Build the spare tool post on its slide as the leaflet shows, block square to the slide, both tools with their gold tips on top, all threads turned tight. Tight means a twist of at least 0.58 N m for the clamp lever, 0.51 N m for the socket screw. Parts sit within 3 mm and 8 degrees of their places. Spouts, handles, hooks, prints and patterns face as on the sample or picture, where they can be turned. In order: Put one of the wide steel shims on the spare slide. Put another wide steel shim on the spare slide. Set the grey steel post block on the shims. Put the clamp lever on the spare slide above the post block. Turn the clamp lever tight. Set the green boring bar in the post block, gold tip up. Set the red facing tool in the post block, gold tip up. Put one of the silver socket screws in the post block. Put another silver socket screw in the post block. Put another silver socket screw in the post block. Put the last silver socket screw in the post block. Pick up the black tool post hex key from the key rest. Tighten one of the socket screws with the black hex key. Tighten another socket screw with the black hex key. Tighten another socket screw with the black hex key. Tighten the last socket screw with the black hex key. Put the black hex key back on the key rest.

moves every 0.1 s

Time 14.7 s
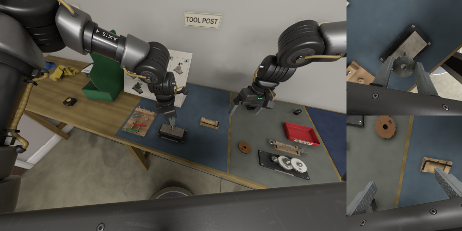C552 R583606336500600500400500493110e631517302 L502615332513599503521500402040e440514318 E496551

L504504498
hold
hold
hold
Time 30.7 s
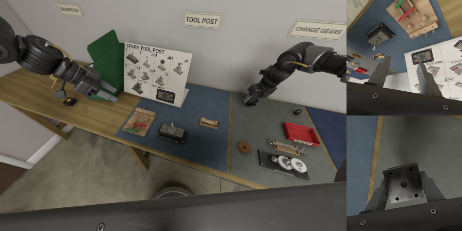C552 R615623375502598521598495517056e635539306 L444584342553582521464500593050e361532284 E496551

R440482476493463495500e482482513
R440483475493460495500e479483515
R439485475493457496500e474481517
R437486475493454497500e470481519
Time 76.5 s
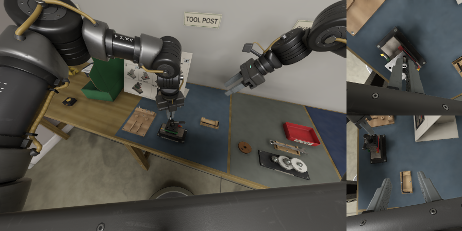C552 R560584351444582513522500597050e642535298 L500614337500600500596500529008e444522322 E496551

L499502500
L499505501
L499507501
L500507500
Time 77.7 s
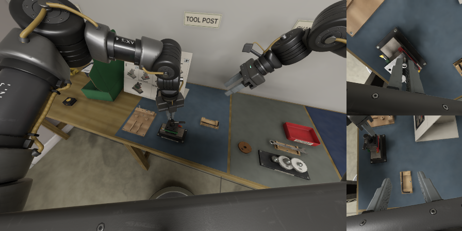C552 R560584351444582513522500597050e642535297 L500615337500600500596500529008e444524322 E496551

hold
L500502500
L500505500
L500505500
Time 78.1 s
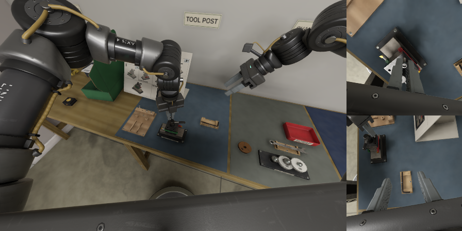C552 R560584351444582513522500597050e642535298 L500616338500600500596500529008e445524322 E496551

hold
L499500500
hold
hold
L499500500500500501500
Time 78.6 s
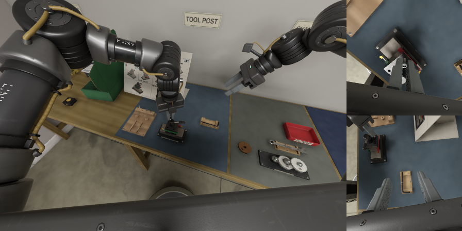C552 R560584351444582513522500597050e642535298 L500617338500600500596500529008e444525322 E496551

L500502500
L500506500
L499509500
L499509500
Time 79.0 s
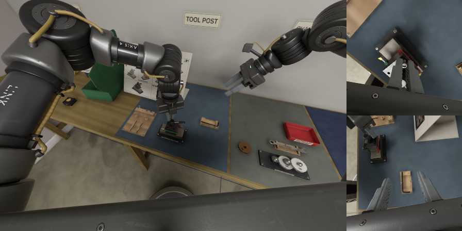C552 R560584351444582513522500597050e642535298 L500619338499600500596501529008e445526323 E496551

L499506500500500500510
L499503500500500500507
hold
hold
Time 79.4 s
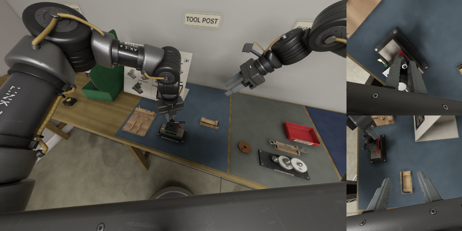C552 R560584351444582513522500597050e642535298 L499620338499600500596501529015e445527323 E496551

hold
hold
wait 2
L500494500
L499488501500499500504
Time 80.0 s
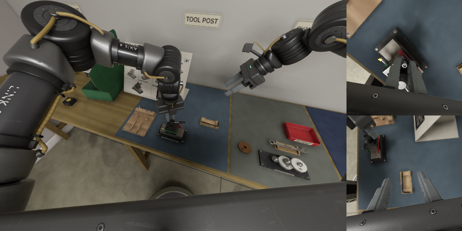C552 R560584351444582513522500597050e642535298 L500619338499600500596501529015e445527323 E496551

L491486507500497500500
L480488515500495500500
L466493526500491499500
L455500534500488499500
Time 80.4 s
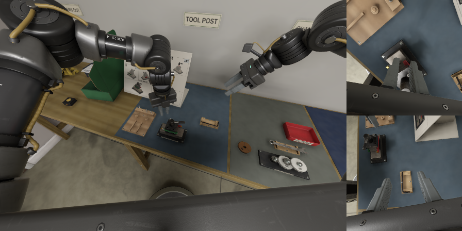C552 R560584351444582513522500597050e642535298 L489615346500600500592500539019e438524323 E496551

L450507538500488500500
L452511536500491500500e475507501
L458513532501495500500e480508501
L465514527501498500500e485509501
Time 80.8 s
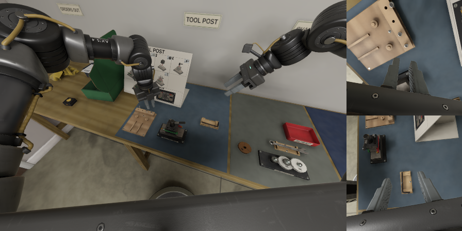C552 R560584351444582513522500597050e642535298 L471620360500600500587500549019e427528323 E496551

L473515521
L480513516
L487512509
L494509504
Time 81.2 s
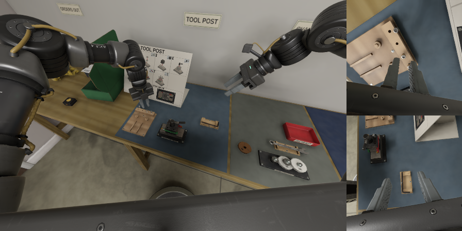C552 R560584351444582513522500597050e642535297 L463625366500600500587500549019e424532323 E496551

L498505501
hold
L500500500
hold
L500501500
L500509499
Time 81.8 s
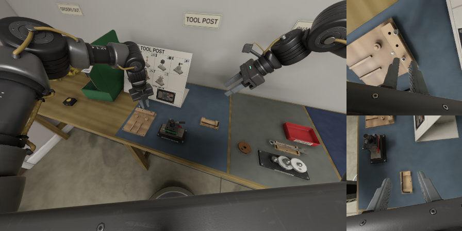C552 R560584351444582513522500597050e642535298 L463626366500600500587500549019e424533324 E496551

L500518499
L500522499
L500518500
L500510500
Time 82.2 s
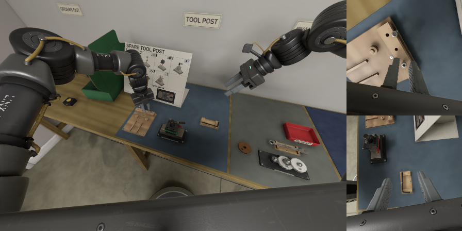C552 R560584351444582513522500597050e642535297 L463634366500600500587500549019e424538325 E496551

L500503500
hold
L500500500500500500481
L500500500
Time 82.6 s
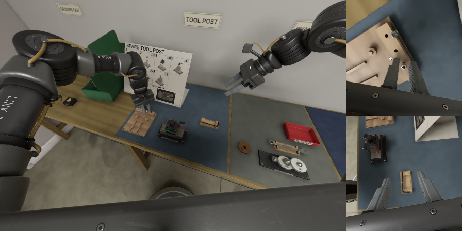C552 R560584351444582513522500597050e642535298 L463635366500600500587500549019e424539325 E496551

hold
hold
hold
hold
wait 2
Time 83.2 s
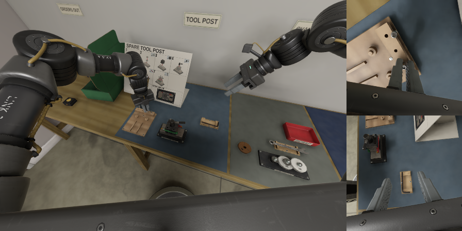C552 R560584351444582513522500597050e642535298 L463635366500600500587500549008e424539325 E496551

L500494500
L500488500
L500483500
L501481498
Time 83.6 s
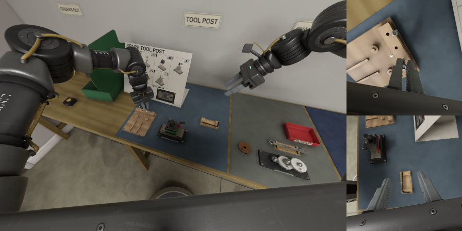C552 R560584351444582513522500597050e642535298 L463630366500600500587500549008e424536324 E496551

L509477493500505500500
L519474487500511500500
L532472479500519500500
L542471472500525500500e523472494
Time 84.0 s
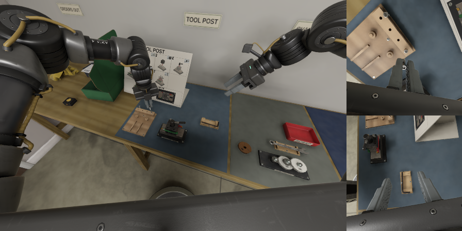C552 R560584351444582513522500597050e642535298 L473619359500600500595500531008e427528323 E496551

L548473467500531500500
L549477466499533500500
L547483468499531500500
L544488471500528500500
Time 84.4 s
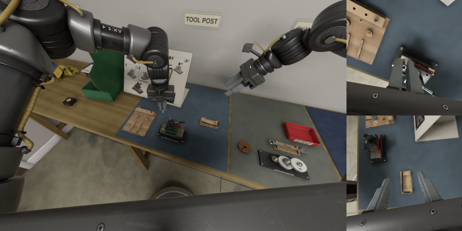C552 R560584351444582513522500597050e642535298 L492610346500600500599500486008e439518320 E496551

L539493474500523500500
L534498477500518500500
L526506482500513500500
L519511487500510499500
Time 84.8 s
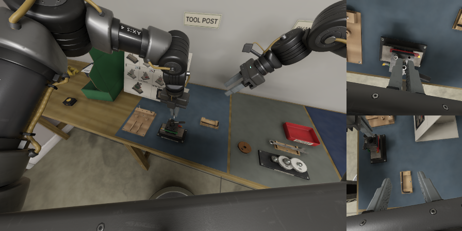C552 R560584351444582513522500597050e642535298 L505610337499600501593501462008e450516318 E496551

L511512493499506499500
L504509497499503500500
L500505499500501500500
hold
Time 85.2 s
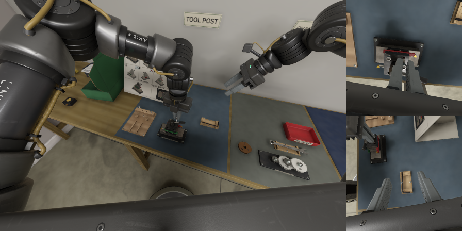C552 R560584351444582513522500597050e642535298 L507614336500600500591500458008e453518319 E496551

hold
hold
L500502501
L501505501
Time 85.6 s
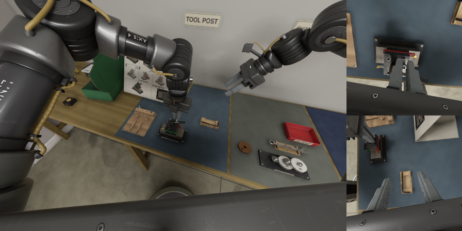C552 R560584351444582513522500597050e642535298 L508614336500600500591500458008e453519319 E496551

L501507500
L500507500
L499505500
hold
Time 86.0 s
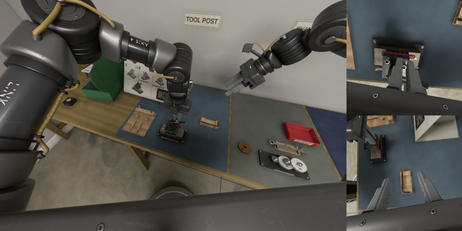C552 R560584351444582513522500597050e642535298 L508617336500600500591500458008e454521320 E496551

hold
hold
L500503500
L500507500
L500510500
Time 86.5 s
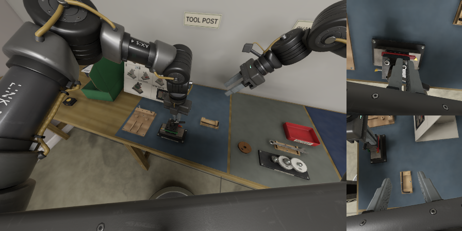C552 R560584351444582513522500597050e642535298 L508618336500600500591500458008e454522320 E496551

L500509500500500500510
L500505500500500500507
hold
hold
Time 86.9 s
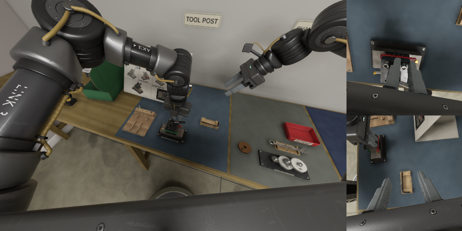C552 R560584351444582513522500597050e642535298 L508621336500600500591500458015e454523321 E496551

hold
hold
L500494500
L498487501500499500504
L491480506500495500500
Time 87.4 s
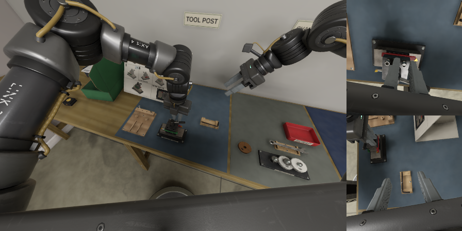C552 R560584351444582513522500597050e642535298 L507617336500600500591500459019e453522320 E496551

L481477512500490500500e482484497
L465485524500482500500e472490500
L453498533500475500500e464502504
L448509536500470500500e463512506
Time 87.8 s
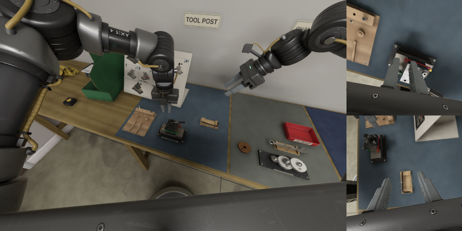C552 R560584351444582513522500597050e642535298 L492613347500600500599500487019e443519320 E496551

L451515534500470500500e467516506
L457519530500474500500
L464519525500480500500
L473518518500486500500
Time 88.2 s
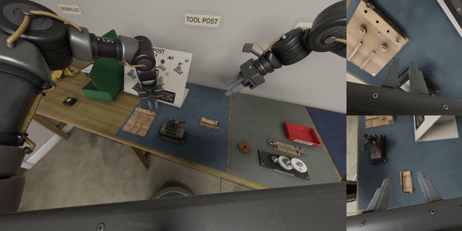C552 R560584351444582513522500597050e642535298 L475620359501600499598500521019e431526323 E496551

L479517514501490501500
L487515509501493501500
L494511504
L498505501500499500500
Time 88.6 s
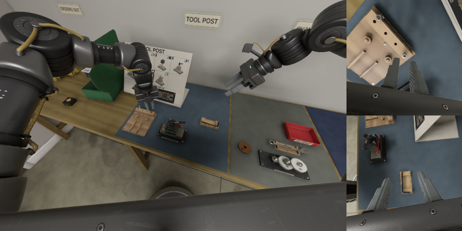C552 R560584351444582513522500597050e642535297 L470626362500600500596500529019e428531324 E496551

L500501500
hold
hold
L500510500
L500519500
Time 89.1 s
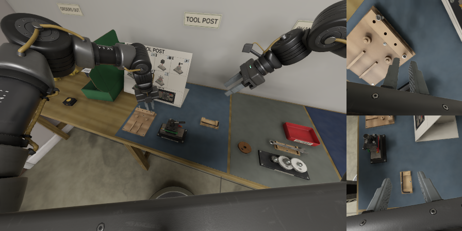C552 R560584351444582513522500597050e642535298 L470627362500600500596500530019e428532324 E496551

L500522500
L501518500
L501510500
L500503499
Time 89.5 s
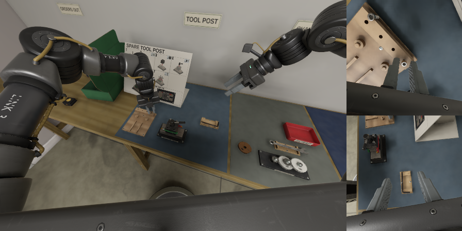C552 R560584351444582513522500597050e642535297 L471635362500600500596500530019e429537325 E496551

hold
L500500499500500500481
L500500500
hold
